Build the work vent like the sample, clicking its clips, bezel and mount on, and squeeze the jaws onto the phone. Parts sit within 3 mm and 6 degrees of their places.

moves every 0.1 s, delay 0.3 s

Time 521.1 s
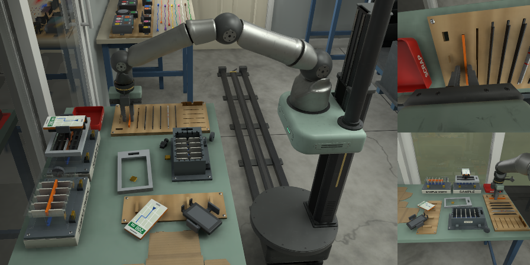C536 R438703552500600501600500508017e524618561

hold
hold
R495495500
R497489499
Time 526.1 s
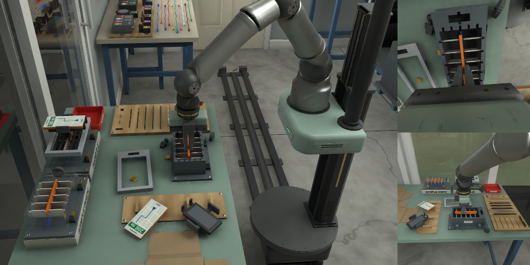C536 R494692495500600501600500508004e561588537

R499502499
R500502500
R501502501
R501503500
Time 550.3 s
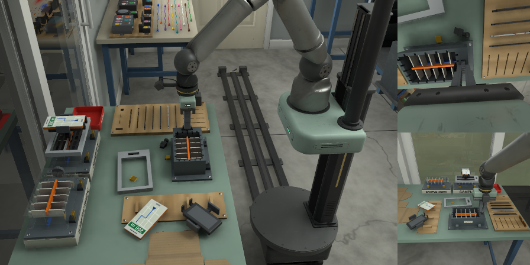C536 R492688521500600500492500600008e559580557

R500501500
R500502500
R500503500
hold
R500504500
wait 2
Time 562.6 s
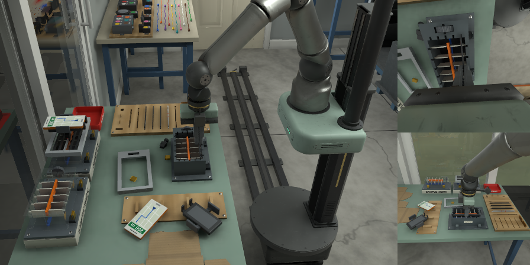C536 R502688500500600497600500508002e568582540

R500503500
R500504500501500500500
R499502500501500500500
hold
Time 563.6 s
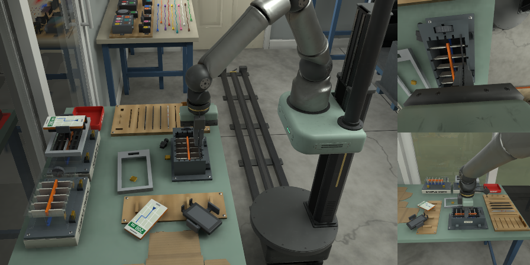C536 R502690500500600500600500508002e568583538

hold
hold
hold
R500495501
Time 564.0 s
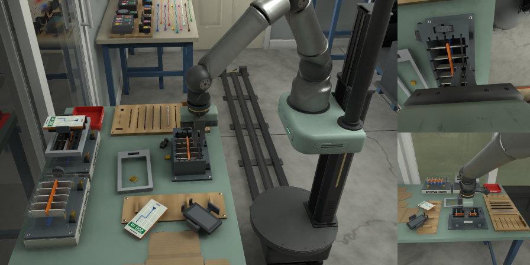C536 R502690500500600500600500508010e568583538

R498490504
R492487516500500500504
R486488529500500500503
R482488539
R480490543
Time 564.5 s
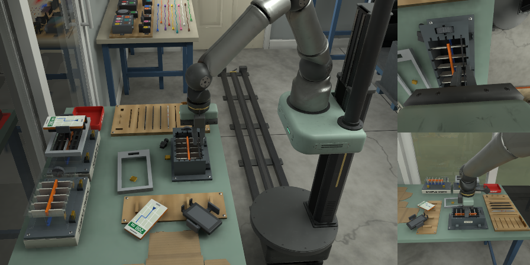C536 R501687501500600500600500508010e568582541

R479493544
R479495543
R480498543
R480502543
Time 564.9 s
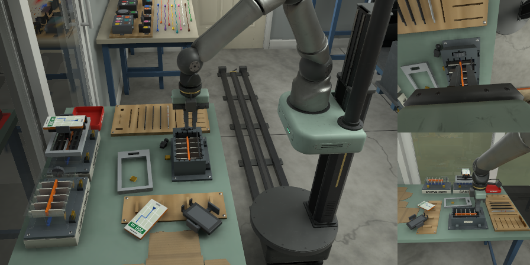C536 R493683518500600500600500508013e566580548

R479506543
R479509544
R480510544
R481512541
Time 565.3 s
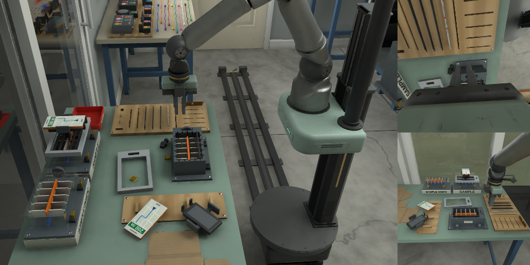C536 R484682537500600500600500508013e560581554

R485517530
R491522518
R496519508
R499514502
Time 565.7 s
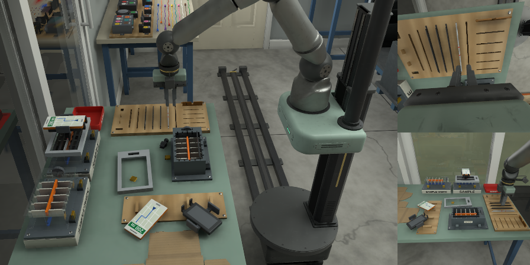C536 R475687556500600500600500508013e552584559

R500507499
hold
R501500500
hold
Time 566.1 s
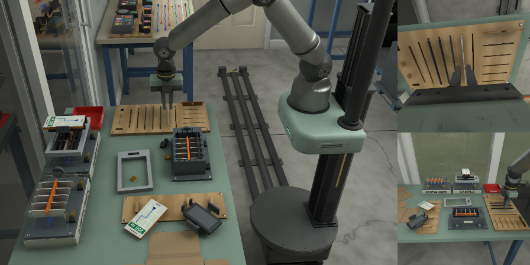C536 R473695559500600500600500508013e549587559

R500500500
hold
hold
R500506500500501500500
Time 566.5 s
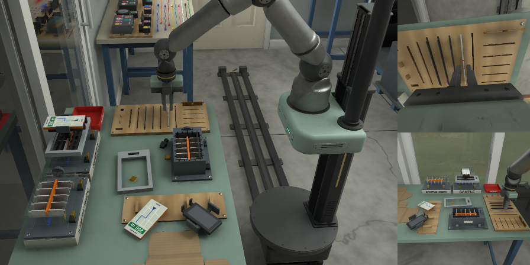C536 R474695559500600500600500508013e549587559

R500512500
R500514500
R500513500
R500511500
R500507500
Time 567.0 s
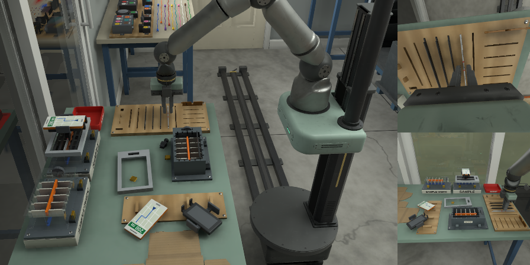C536 R474699559500600500600500507013e547588559

R500503500
hold
hold
R500499500499500500487
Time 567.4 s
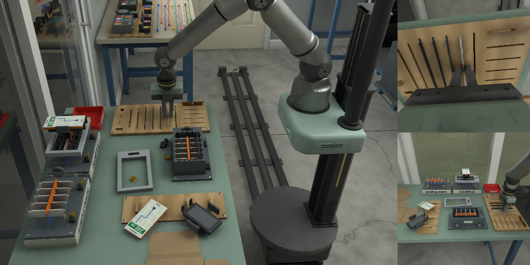C536 R474703559500600500600500507013e546590559

hold
R500500500
hold
hold
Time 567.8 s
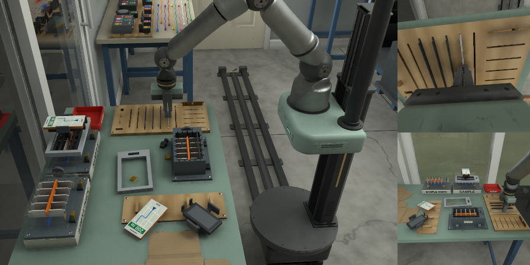C536 R474702559500600500600500507002e546590559

hold
R500495500
R501488498
R503477491
R506470482
R510467472
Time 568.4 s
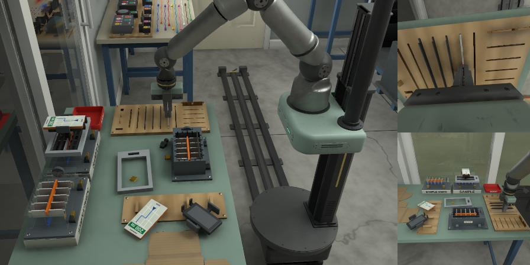C536 R474701559500600500600500507002e547589559

R512468466
R512469463
R512470463
R513475462
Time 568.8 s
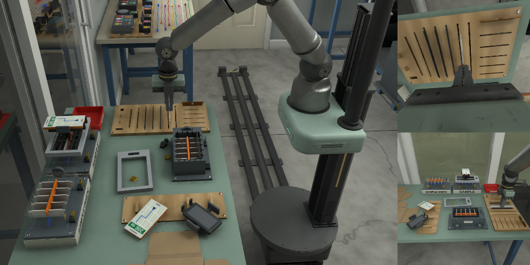C536 R477688549500600499600500507002e556583556

R513481460500500500500
R514489459
R514496458
R515504457
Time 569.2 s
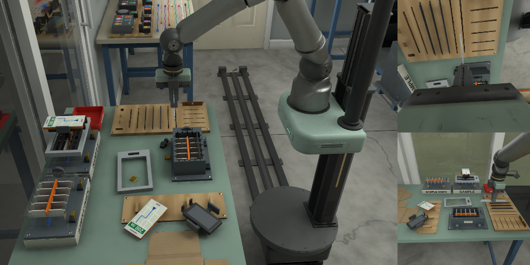C536 R483676533500600500600500507002e563580552

R515510455
R515513455
R514516459
R509520474
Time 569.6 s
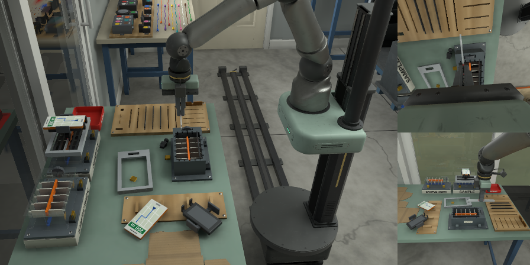C536 R489675514500600500600500507002e566581545

R503522489
R500517498
R500511500
hold
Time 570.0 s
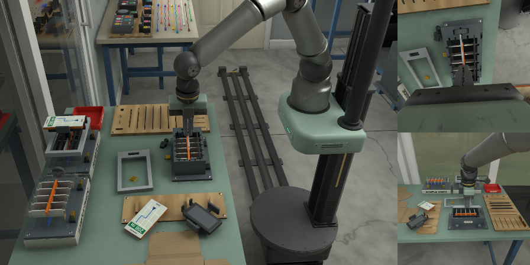C536 R494683499500600500600500507002e565585538

R500501500
hold
hold
hold
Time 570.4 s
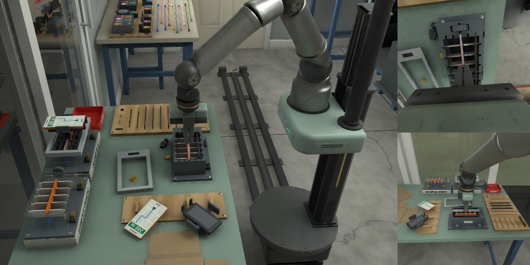C536 R494687499500600500600500507002e564586538

R500500500498499500500
R500501500496499499500
R499501500
R499502500
hold
R501501500
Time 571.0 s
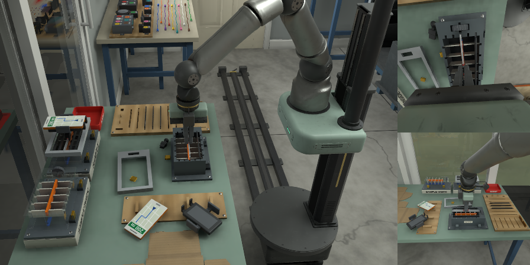C536 R494687499501600496600499508002e563586539

R501501501
R500502502
R499502502501500500500
R499502501502500500500
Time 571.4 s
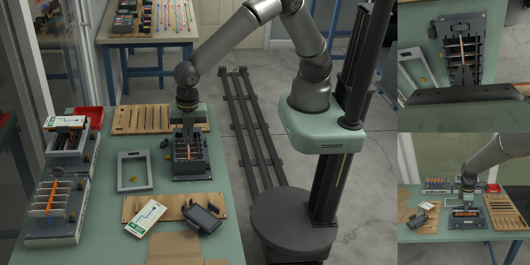C536 R494688499501600496600499508002e563586539

R500502501
R500502501
R500502501501500500500
R500503500502500500500
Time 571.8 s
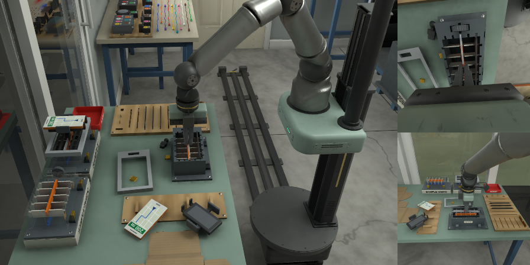C536 R494689499501600498600499508002e563586538

hold
hold
hold
R500501500
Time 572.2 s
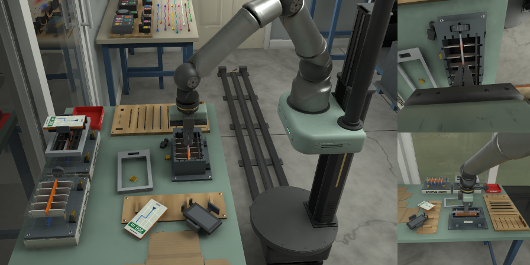C536 R494690499501600499600499508002e563587537

R500503500500500500510
R500502500500500500508
hold
hold
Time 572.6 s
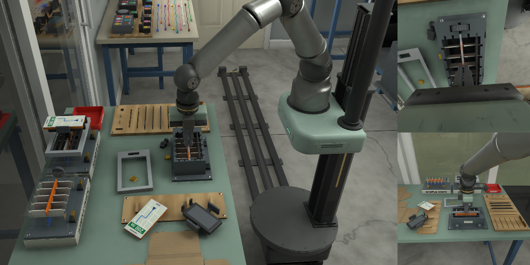C536 R494690499501600499600499508004e563587537

hold
hold
hold
R499495501
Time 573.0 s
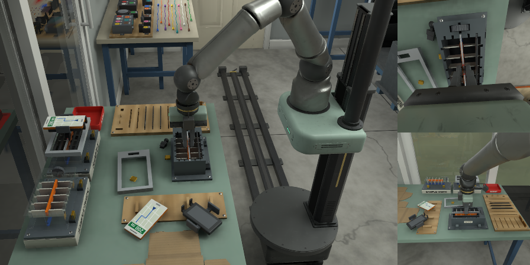C536 R494690499501600499600499508010e563587537

R498489504500500500504
R493483516
R487480529
R483479537
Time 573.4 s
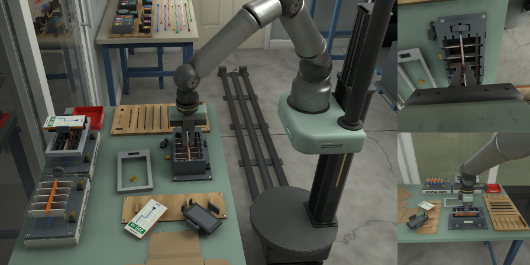C536 R493688500501600499600499508013e563586538

R482480540
R481483541
R481489541
R481496540
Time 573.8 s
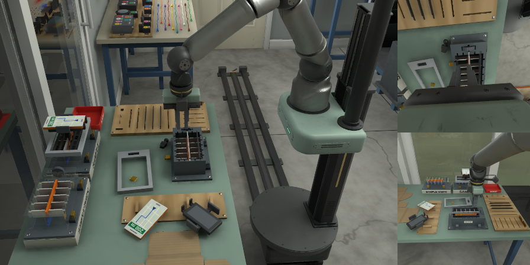C536 R487679515501600499600499508014e563583546

R482503540501500501500
R482511540
R482517540
R482523539
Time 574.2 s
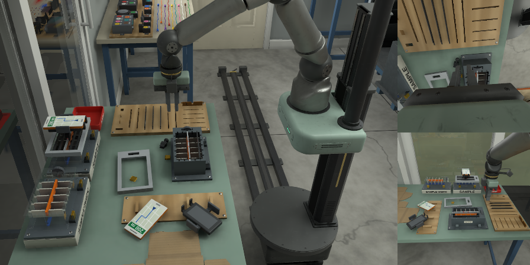C536 R478677533500600500600500508014e559582552

R483525538
R484525535
R486524529
R492520517
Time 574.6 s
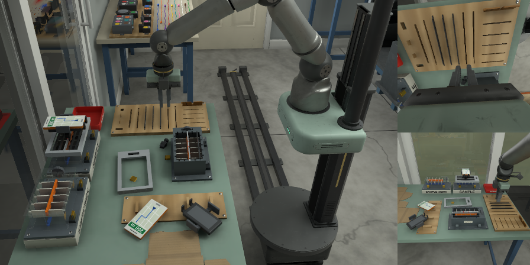C536 R470686550500600500600500508014e551586557

R497514506
R500507501
hold
R500500499500501500500
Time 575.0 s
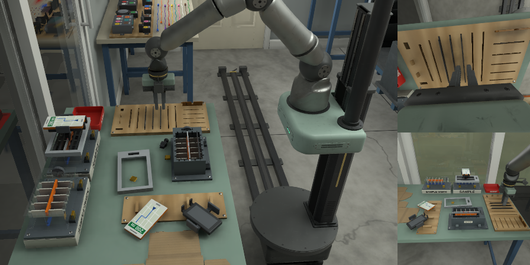C536 R466695558500600500600500508014e545591559

R500499499
hold
hold
hold
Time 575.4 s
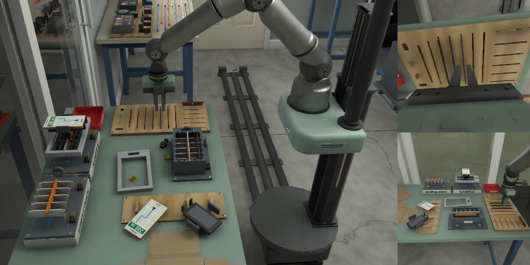C536 R467695558500600500600500507014e545591559

R500506500
R500512499
R500515499
R500514500
R500511501
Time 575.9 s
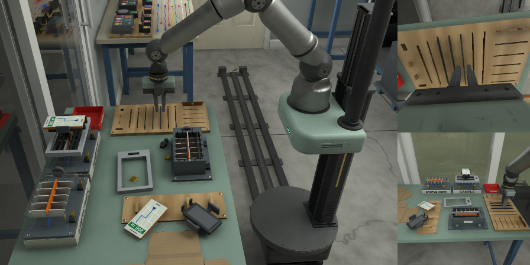C536 R467698558500600500600500507014e544592559

R500507500
hold
hold
R500500500500500500486
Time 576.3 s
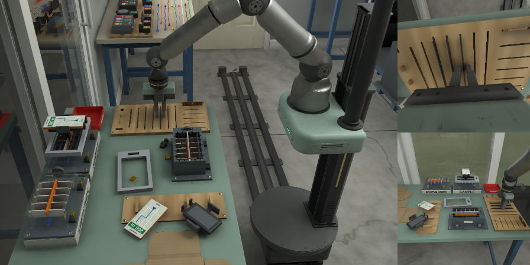C536 R467702558500600500600500507014e542594559

hold
hold
hold
hold
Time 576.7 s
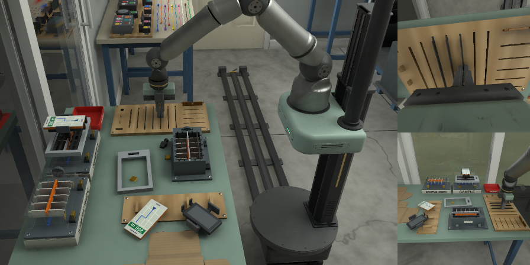C536 R467703558500600500600500507002e542594559

hold
R500495500
R501489498
R504481490
R507476479
R510476468
R513479460
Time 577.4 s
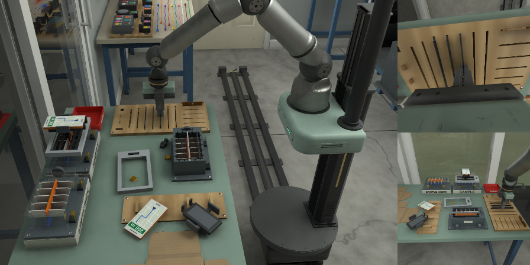C536 R467699557500600500600500507002e544592558

R514481456
R514483456
R513486456
R514489455
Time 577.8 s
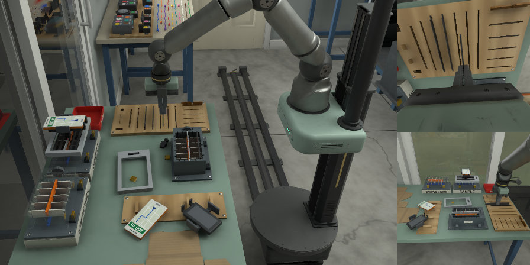C536 R472689542500600500600500507002e552587552

R515493454
R515497454
R515500454
R514502455
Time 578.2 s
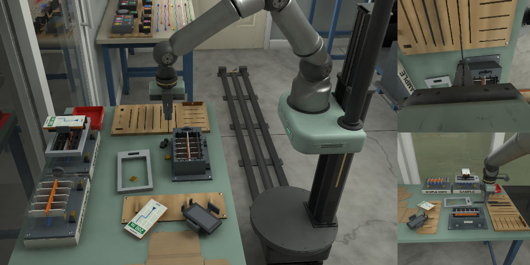C536 R478683523500600500600500507002e557586545

R511505464
R508508475
R504509488
R501508496
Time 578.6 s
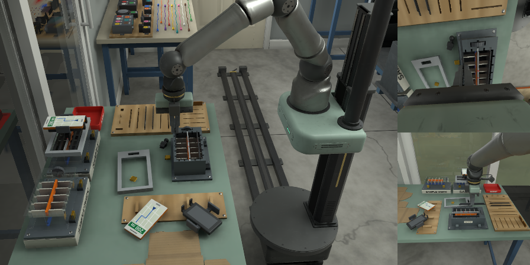C536 R484683503500600500600500507002e559589538

hold
hold
hold
hold
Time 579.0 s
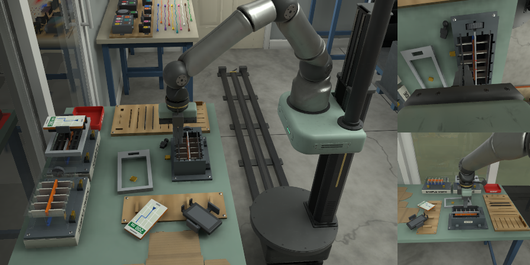C536 R486687498500600500600500507002e559590536

hold
R500501500498499500500
R499501500497499500500
R499501500497500500500
R499502499
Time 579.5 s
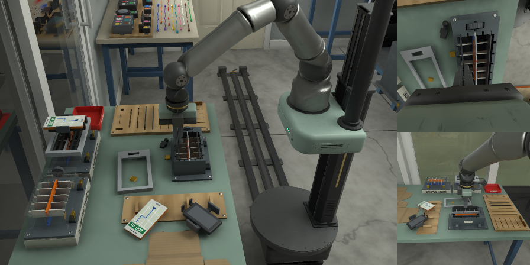C536 R486687498500600499600500508002e559590536

R500502500
R501502501
R501502501
R500501502
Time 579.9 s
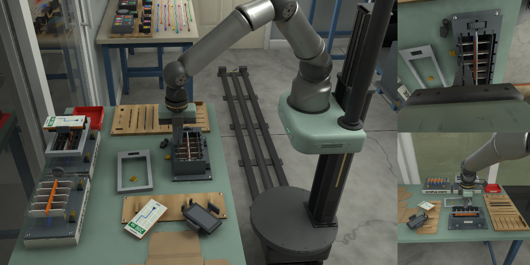C536 R486688498500600496600500508002e558590537

R499501501501500500500
R499502501502500500500
R499502501502500500500
R500502501e498501502
